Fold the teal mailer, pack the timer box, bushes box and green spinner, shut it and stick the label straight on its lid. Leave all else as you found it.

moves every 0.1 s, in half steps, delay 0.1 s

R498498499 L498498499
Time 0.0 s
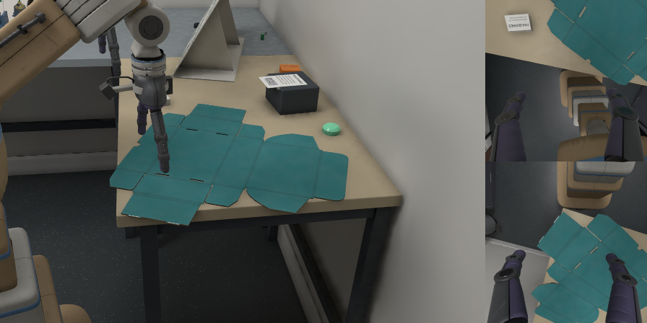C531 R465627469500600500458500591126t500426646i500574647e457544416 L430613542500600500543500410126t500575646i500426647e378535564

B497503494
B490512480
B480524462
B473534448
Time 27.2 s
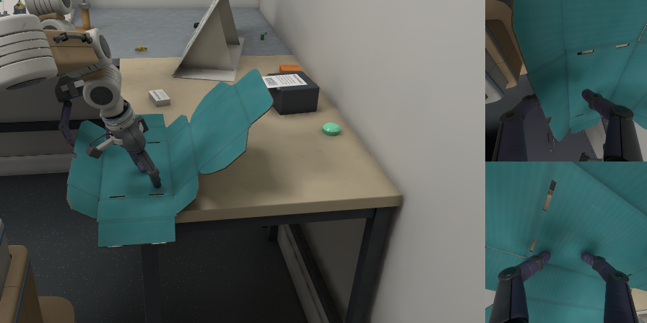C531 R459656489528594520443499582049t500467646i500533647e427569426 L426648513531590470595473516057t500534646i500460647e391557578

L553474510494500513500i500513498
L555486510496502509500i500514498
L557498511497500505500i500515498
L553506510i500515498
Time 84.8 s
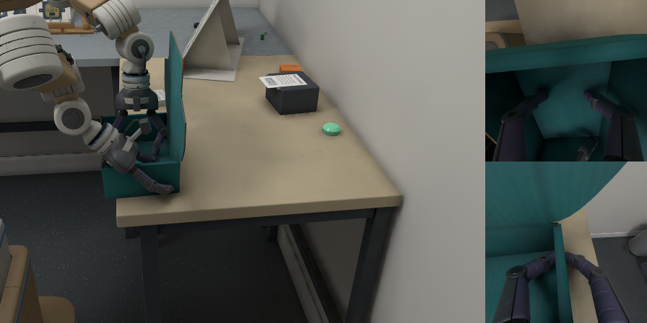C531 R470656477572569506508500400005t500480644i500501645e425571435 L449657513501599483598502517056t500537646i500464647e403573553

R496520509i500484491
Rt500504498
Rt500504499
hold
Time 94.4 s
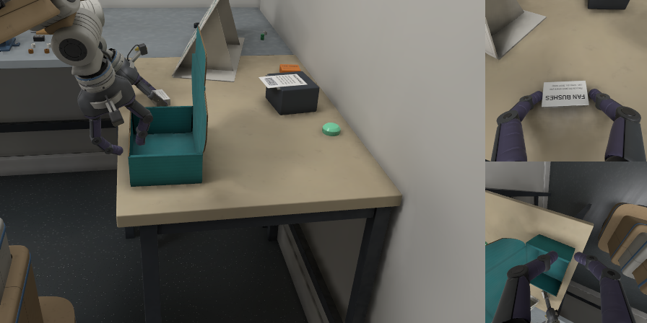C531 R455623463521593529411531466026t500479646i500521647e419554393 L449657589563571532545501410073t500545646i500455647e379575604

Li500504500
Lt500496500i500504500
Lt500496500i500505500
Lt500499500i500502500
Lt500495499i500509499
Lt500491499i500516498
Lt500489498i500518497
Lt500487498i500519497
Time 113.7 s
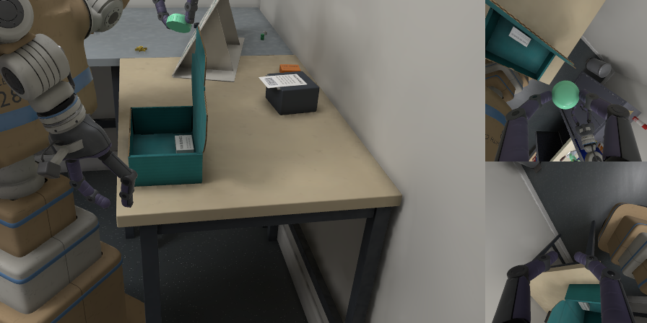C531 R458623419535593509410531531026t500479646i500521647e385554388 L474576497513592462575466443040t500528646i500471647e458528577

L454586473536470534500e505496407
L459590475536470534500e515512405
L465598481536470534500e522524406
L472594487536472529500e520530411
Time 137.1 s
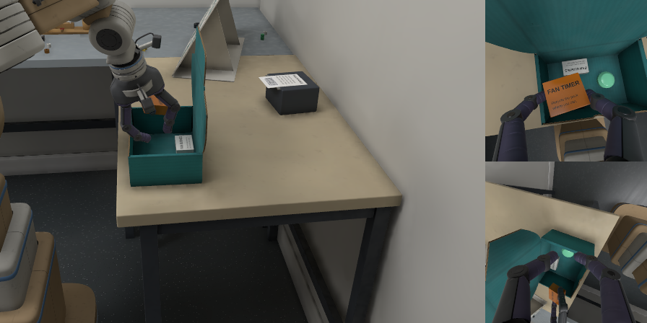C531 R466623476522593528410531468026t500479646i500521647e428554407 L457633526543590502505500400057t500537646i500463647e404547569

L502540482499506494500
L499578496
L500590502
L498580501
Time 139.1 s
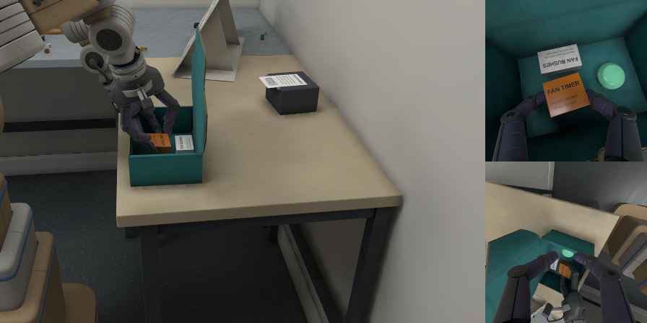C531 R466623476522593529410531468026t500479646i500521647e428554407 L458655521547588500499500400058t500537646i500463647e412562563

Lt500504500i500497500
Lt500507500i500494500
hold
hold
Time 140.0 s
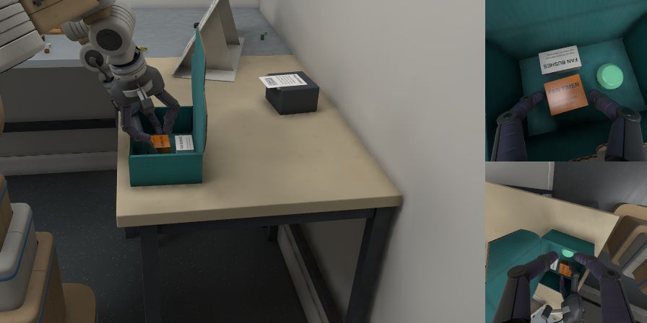C531 R466623476522593529410531468026t500479646i500521647e428554407 L458653521547588500499500400072t500545646i500456647e411560564

L498422501
L498426501
L498446501
L498472501
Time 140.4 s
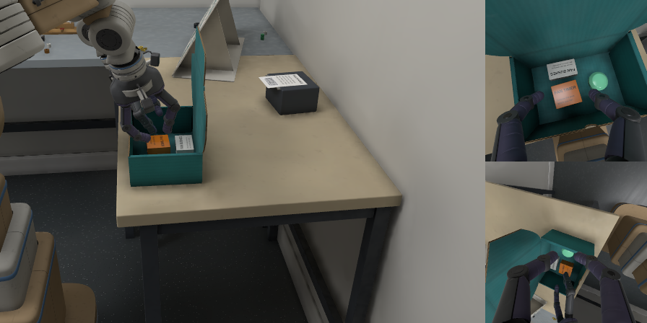C531 R466623476522593529410531468026t500479646i500521647e428554407 L458639521547588500499500400072t500545646i500456647e407552566

hold
hold
hold
R506476499500508500500t500498500i500502500 L487474511491484502500t500489500i500510500
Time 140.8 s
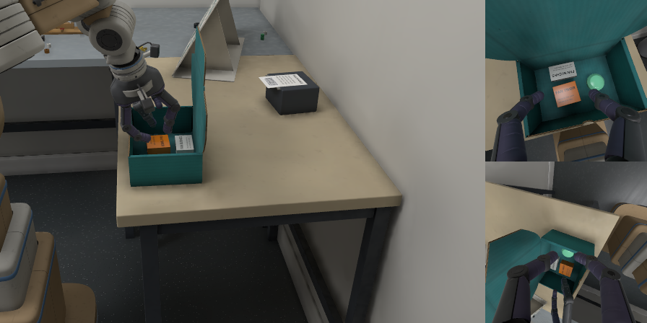C531 R466623476522593529410531468026t500479646i500521647e428554407 L458635521547588500499500400072t500545646i500456647e406550566

R519454498501516502500 L474450521483466504500t500488500i500512500
R533434500503524503500e486464525 L465430533476450505500t500488500i500512500
R546424497505532505500e481456537 L462420538472442506500t500488500i500512500
R557424495505542505500e482456549 L463416541469438507500t500498500i500502500e455454541
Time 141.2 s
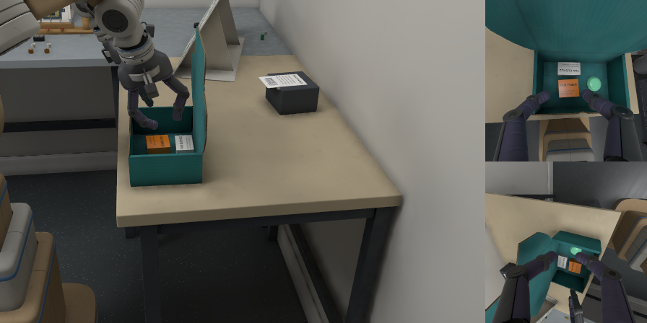C531 R471614475523593527406529480029t500477646i500522647e427550409 L453625526545589500525488404048t500532646i500468647e403546571

R563436493507548506500e487468561 L469422542469436509500t500494499i500508498e456458537
R559458494505546503500 L486436542469436509500t500498499i500502499e463470532
R548478495505538503500 L501448546469436509500t500494499i500508499e470480530
R527492498502522500500 L509456547469436507500t500497501i500503501
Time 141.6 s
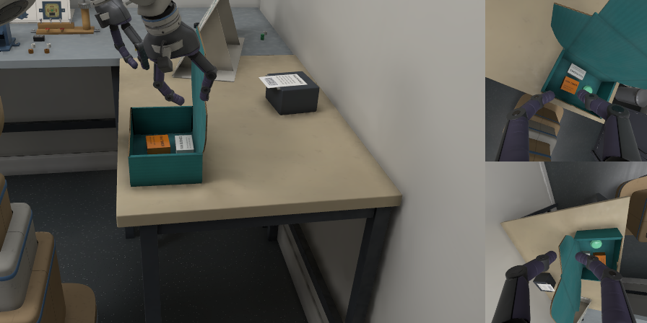C531 R484602474527593523404525512029t500477646i500523647e424543420 L449610534540592499565471430035t500526645i500474646e394537580

R509496498500508500500 L513458548469436507500t500497500i500504500e481494526
L515460547471438508500t500501500i500499500e483492521
L519464548471438508500t500501500i500500501e491498520
L533478549469438507500e508512518
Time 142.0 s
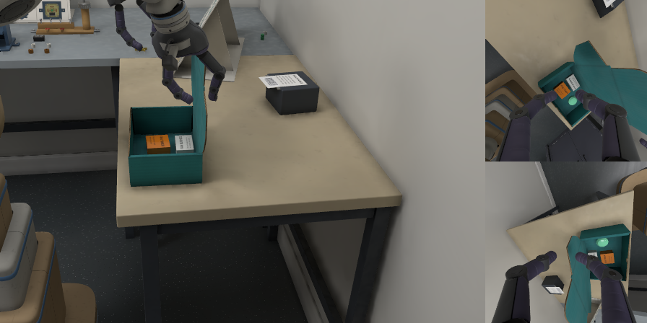C531 R487602473528593522405524518029t500477646i500523647e424543423 L452602544536593496590464474030t500524646i500477646e388535586

L549492553469438507500
L561500556471438508500
L565504555472438506500t500499500i500500499
L559504547474446504500
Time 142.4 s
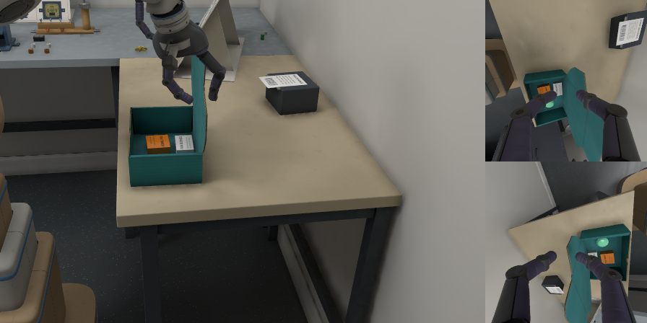C531 R487602473528593522405524518029t500477646i500523647e424543423 L463601555533594491592470524030t500524646i500477647e391539589

L546504538479458503500
L525502523489476502500
hold
L498496500500498498500
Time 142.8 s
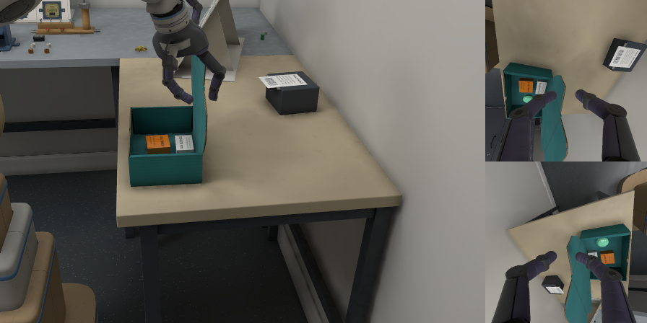C531 R487602473528593522405524518029t500477646i500523647e424543423 L472602562533594488584477550030t500523646i500477646e396543589

hold
hold
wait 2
L495498497
hold
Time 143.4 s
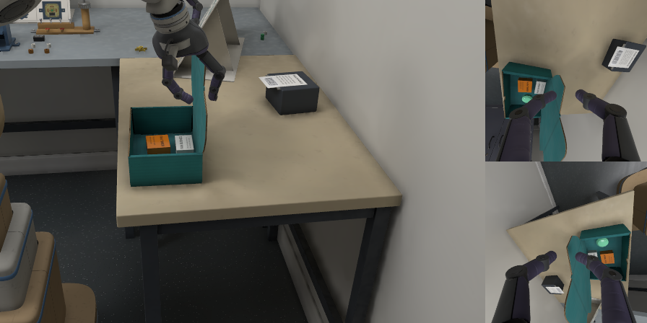C531 R487602473528593522405524518029t500477646i500523647e424543423 L472602562534593488583476550030t500523646i500477646e396543589

L497498497
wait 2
L496498499
R498500508t500502500i500496499 L500500492t500499500i500502500
R501504523500502500500t500506498i500490497 L507504479t500495499i500507499
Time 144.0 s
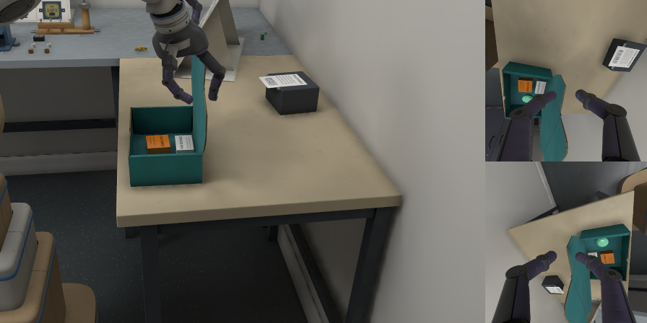C531 R487602473528593522405524518029t500477646i500523647e424543423 L471602562534593488583476550030t500523646i500477646e396543589

R502506533501504502500t500502500i500496499 L514506468500498502500t500499500i500502500
R504508536t500506498i500491497 L516508467t500495499i500507498
R504518528501502504500t500499501i500504501 L513516472499498504500t500499500i500502500
R501532513499500506500 L503532486498500508500t500495499i500508498
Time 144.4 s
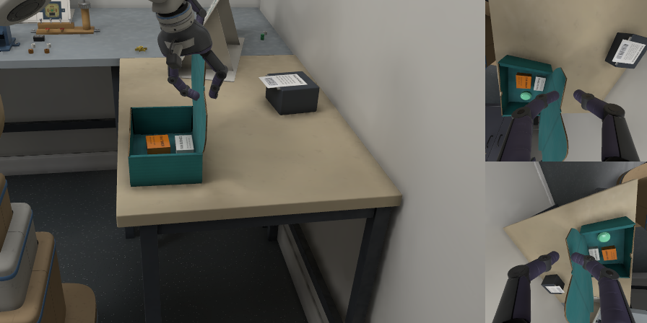C531 R488604480527594522405523520016t500482645i500514645e425544429 L475604555533594488583477551020t500519645i500483645e399544583

R500544502498500510500 L499546498498500510500t500502501i500497502
R498550500499500512500 L498550500498500510500
R496540499500500510500 L498538500498500508500
R496518499499500504500 L498518500
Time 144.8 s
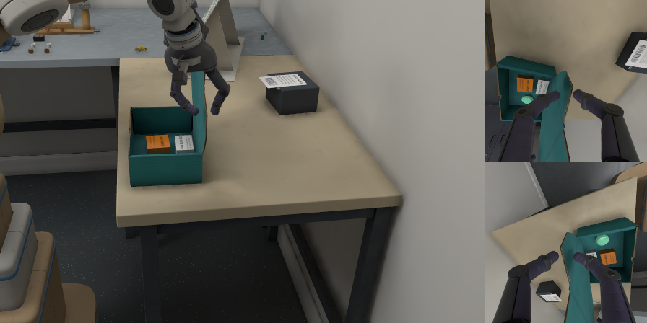C531 R488612481521596521403516520023t500480646i500520646e428549434 L475613554527595487584483551020t500519646i500483646e403549580

Li500499500
L494498501500500500500
hold
hold
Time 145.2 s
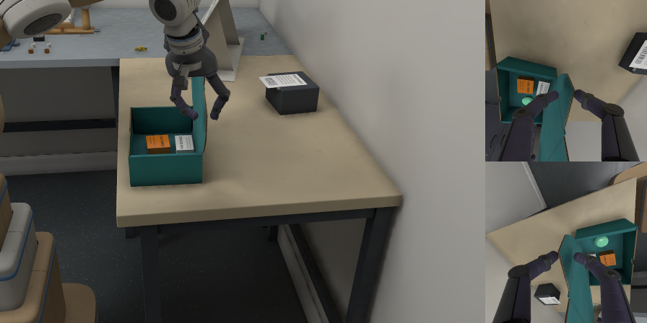C531 R488615481519596521403515520024t500480646i500520646e429550434 L475615554525596487585485551023t500520646i500480647e404550580

Rt500505500i500496500 Lt500495500i500506500
hold
Rt500505500 Lt500495500i500506500
Rt500505500i500496500 Lt500495500i500506500
Rt500505500i500496500 Lt500495500i500506500
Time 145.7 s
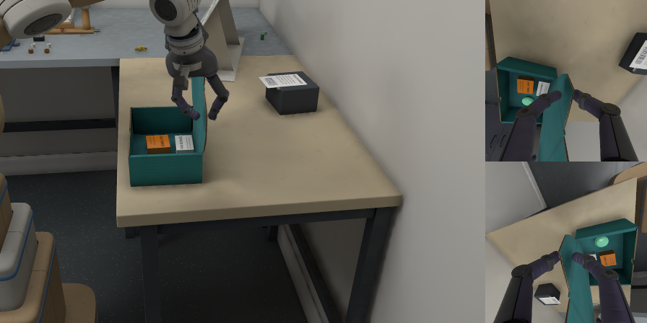C531 R488615481519596521403515520015t500485646i500517646e429550434 L475615554525596487585485551013t500516646i500486647e404550580

Rt500505500i500496500 Lt500495500i500506500
Rt500505500i500496500 Lt500495500i500506500
Rt500505500i500496500 Lt500497500i500505500
Rt500505500i500496500 Lt500493497i500511495
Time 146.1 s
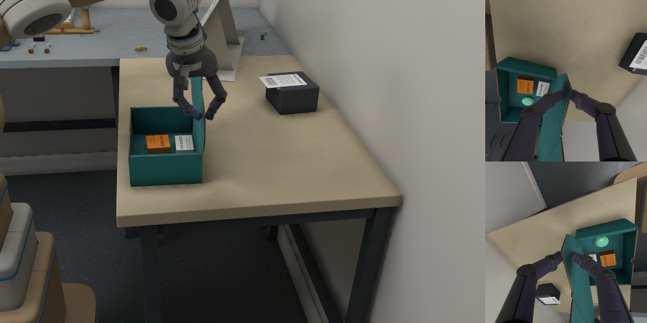C531 R488615481519596521403515520005t500491646i500512646e429550434 L475615554525596487585485551002t500511647i500492647e404550580

Rt500499500i500499500 Lt500486493i500521488
Rt500506497i500490496 Lt500481489i500527482
Rt500514493i500480490
R496498499500504500500t500519489i500474485 L496496499500496502500t500481490i500527484
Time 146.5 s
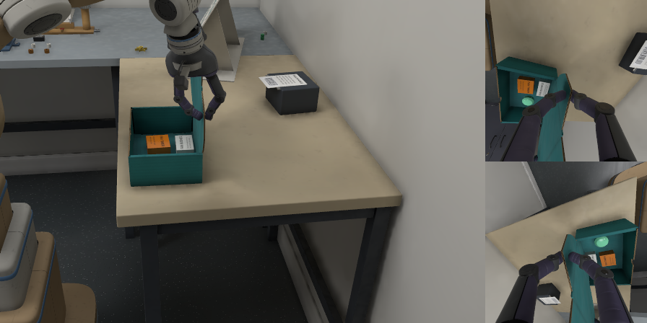C531 R488615481519596521403515520001t500492646i500510646e429550434 L475615554525596487585485551000t500509646i500494646e404550580

R488498499501522506500 L490496498499478506500
R482498500502544511500t500518490i500474486 L483496494496458509500e504496476
R477498501505558514500e494494515 L480498491491444510500e498492483
R475498502509564514500e492490506 L478498489487436511500e498494491
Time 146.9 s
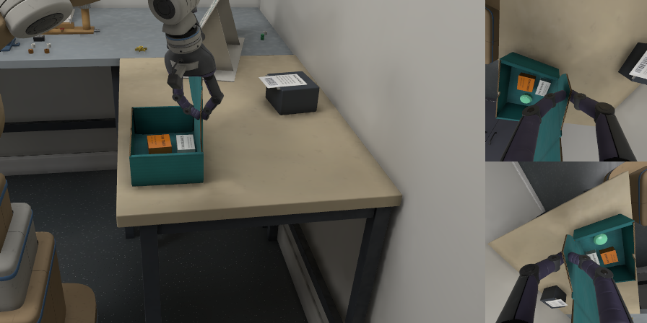C531 R487615481518597519405512529000t500495645i500509645e429551436 L475615554523597488580488559000t500508645i500494646e405550578

R474496506511566515500e493492502 L477496484485434511500e499496496
R473498510511566513500e499498506 L478496482486434509500e499496496
R472498516511566513500e498498508 L477498476486434509500e499494494
R470498522511566515500e497498512 L478498470486434509500e498496489
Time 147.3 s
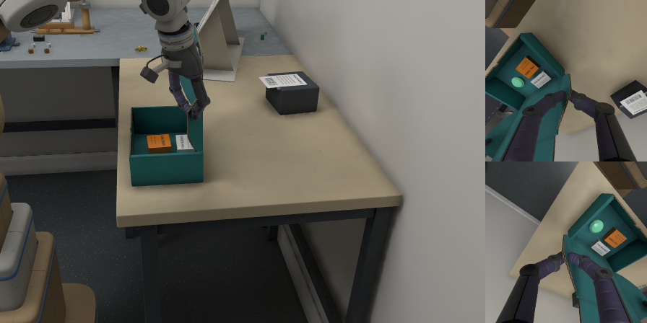C531 R482615482516597517432499573000t500495645i500509646e428548435 L470615551521597490540501592000t500508645i500494646e403548578

R473496528511566513500e498498518 L484496465486434509500e502500482
R476498533512566511500e497500522 L489498462486434507500e505502481
R479498534510564509500e498504524 L493498461486438505500e507506479
R480502532511554507500e501506515 L490502463487448501500e507508489
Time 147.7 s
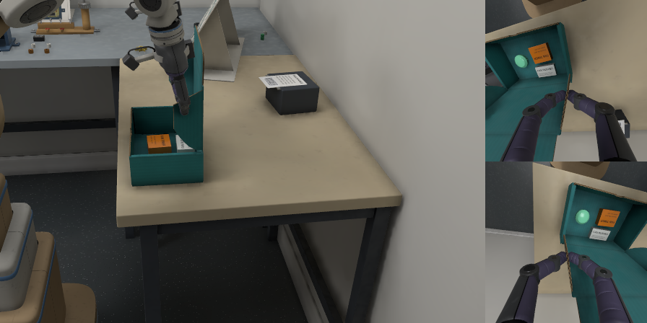C531 R477615488515597516473488596000t500495645i500508646e427547437 L467615545520598490493512599000t500508645i500494646e403547576

R470514515513526491500e513512456 L475516475491474487500e498512549
R455526499515496473500 L456526487493504469500
R443542488520480460500 L444542493494520455500
R440558483525476455500 L439560496492524449500e482556619
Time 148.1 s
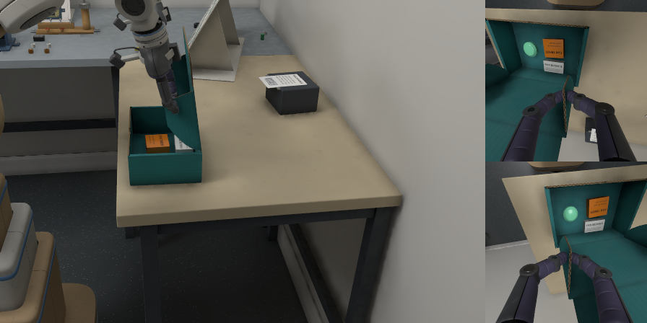C531 R471618491525595521493480598000t500495645i500509646e428548429 L463618540530595488475520595000t500507645i500494646e401548585

R445568481525472455500e519566396 L440568500489528450500e483568603
R454570479520470460500t500516492i500474485 L449568506494530457500
R467552482512478474500 L463550508497524470500t500484492i500528483
R484524490505488489500 L481522504
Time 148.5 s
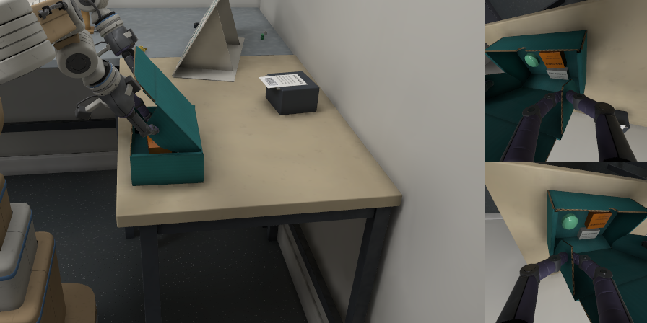C531 R462628489546580540470472591000t500496644i500509646e431560408 L453628539556580477498529596000t500507645i500494647e398560606

R493506496
Rt500514492i500472483 Li500529482
hold
L498498500500500500500t500485493i500528483
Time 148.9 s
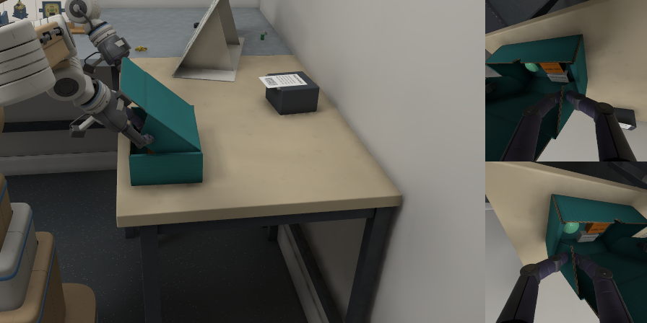C531 R460633487549574546461471587000t500496644i500510646e432563404 L450633540561574472508529595000t500507645i500493647e397563609

Lt500493497i500514493
Lt500501500i500499500
L496496499t500502500i500498500
L495494497t500504500i500496500
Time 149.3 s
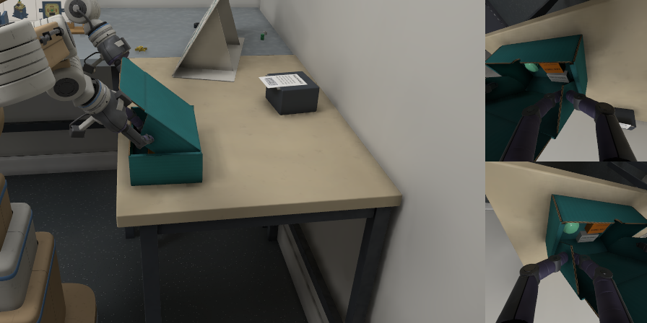C531 R459633487549574546461471587000t500496644i500509646e432563404 L450633540561574472508529595000t500508645i500492648e397563609

L488488497t500512500i500487499
L476480496t500518500i500485499
L470472497501502504500t500516500i500489499
Rt500514494 L469472499502502509500t500505501
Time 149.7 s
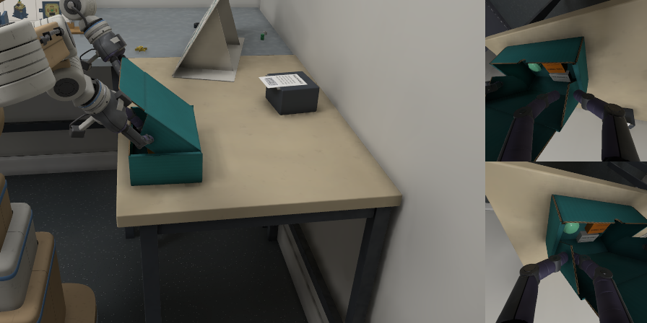C531 R459633487549574546461471587000t500496644i500509646e432563404 L447631539561574472508529595027t500523645i500480647e396561609

L473476516501504513500t500498501i500498500
L478484540501504513500
R498500500 L481474545502502517500t500498500
L484452531505496520500
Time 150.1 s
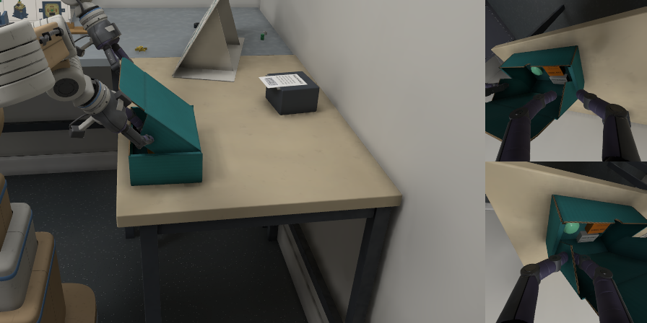C531 R459633487549574546461471587000t500496645i500510646e432563404 L442627544553580472508529595031t500524646i500477646e390558613

L484424515510492525500
L484406508515488530500e485424451
L497408487516486535500e502418416
L521422458516486537500e519416371
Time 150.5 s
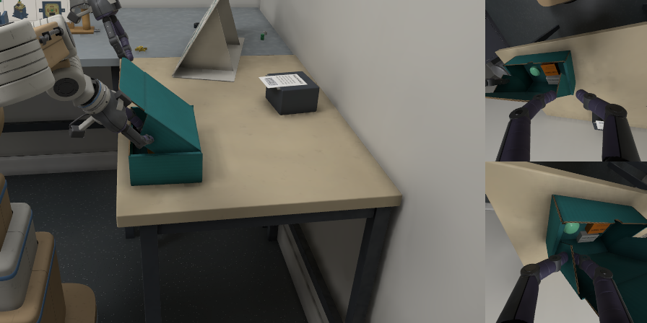C531 R459633487549574546461471587000t500496645i500510647e432563404 L439611548539590480497522597030t500524646i500477646e385548610

L534450428513488530500e526430350
L535472408508492516500e528460359
Rt500513493i500471482 L524494399502496507500e532490384
L519506396
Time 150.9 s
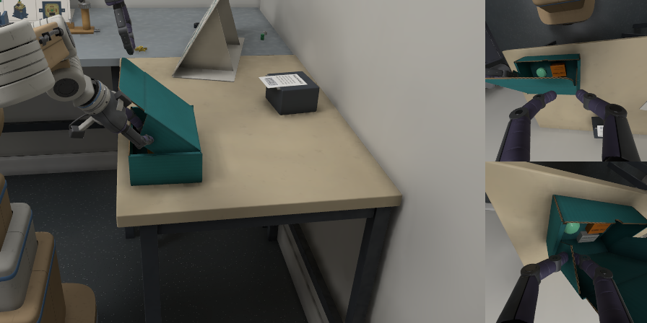C531 R459633487549574546461471587000t500497645i500510647e432563404 L445603533522597490487513598030t500524646i500477646e389534583

L515512405
L511518422
L505514452
L501506480
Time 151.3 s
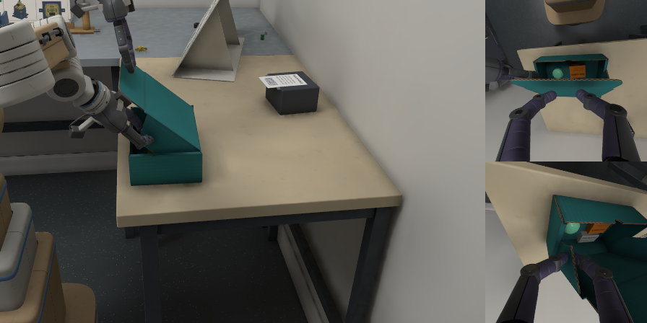C531 R459633487549574546461471587000t500496644i500510647e432563404 L448606514521597490487513598030t500524646i500477646e394536564

hold
hold
hold
hold
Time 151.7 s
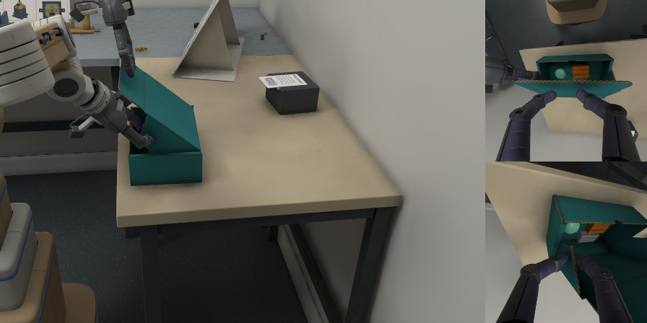C531 R459633487549574546461471587000t500496644i500510647e432563404 L448606513522597490487514598030t500524646i500477646e395537562

Rt500512494i500470481
L499496506
hold
hold
hold
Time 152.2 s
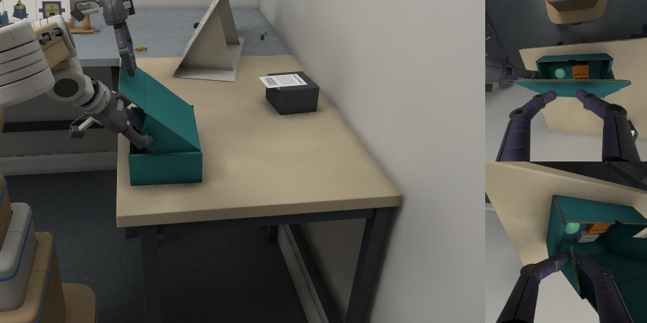C531 R459633487549574546461471587000t500496644i500510646e432563404 L448606513522597490487514598030t500524646i500477646e395537562

Rt500508496i500478488
R496498501t500502499i500493497
Rt500499500i500501500
R492494500t500497500i500503500
R482486500t500494500i500505500
R474476498t500478500i500518499
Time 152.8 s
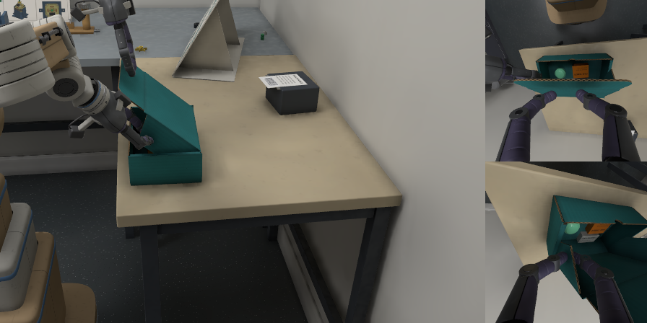C531 R459633487549574546461471587000t500495645i500512647e432563404 L448606513522597490487514598030t500524646i500477646e395537562

R470470495497500505500t500473501i500522499
R472472489493498511500t500480501i500517500
R483478469493496513500i500508500
R498486450493492511500
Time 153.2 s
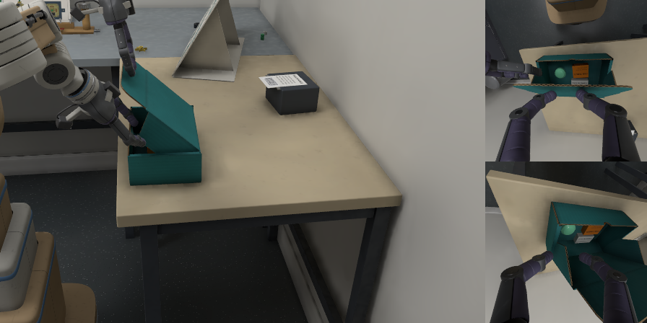C531 R454628485546577545461472588046t500469646i500531646e429558404 L448606513522597490487514598030t500524646i500477646e395537562

R509484447490480500500
R517478455485464486500 L496500499
R524472452477448476500e468508447 L487510501
R533468450470436470500 L477524501
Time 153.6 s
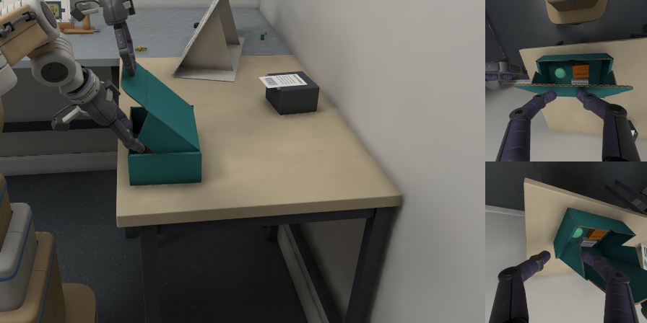C531 R454626476540580545453476585050t500467646i500533647e424560391 L448606513522597490487514598030t500524646i500477646e395537562

R543474467469430468500 L467536498
R552486490469432468500 L466542498
R557494503469432468500 L467546498500500500500
R559498510469430466500 L467550498
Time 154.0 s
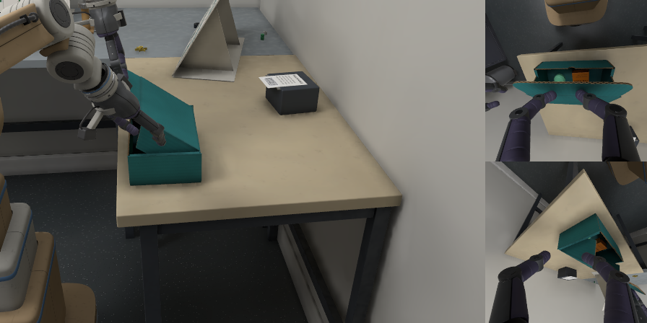C531 R464620468535581546415508551050t500466646i500533647e420561385 L443613512522597490487513598029t500523646i500477646e397539566

R556498516469430466500e521488540 L470550497t500501501e516518504
R550500522470432464500e522484546 L474550498
R540502532472434462500e521488548 L478552499
R531504542474432463500e521492548 L482552500
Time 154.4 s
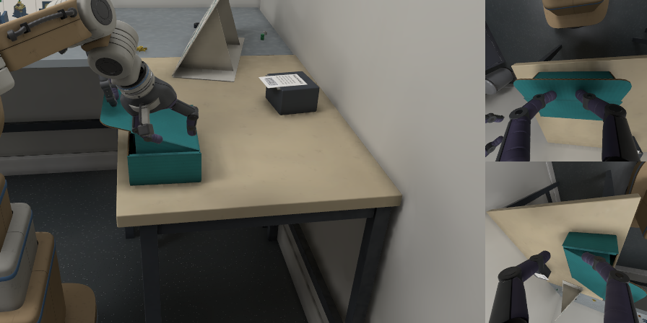C531 R475621470531584545406532506050t500466646i500533647e425559393 L438623511523597490487513598029t500523646i500477646e400543567

R526506545474430463500e521492550 L486548499t500501500
R526506547474432461500 L490536500
R526508547474432461500 L494522501
R524508547474432461500
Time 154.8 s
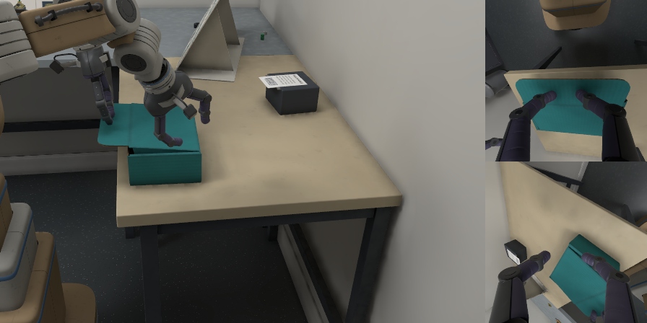C531 R483623480531584545432553449050t500466646i500533647e429557403 L435634511522597490487513598030t500524646i500477646e404547567

R526508547474432461500
R525508551474434461500
R522512563477440459500
R517518576478448456500 Lt500501500
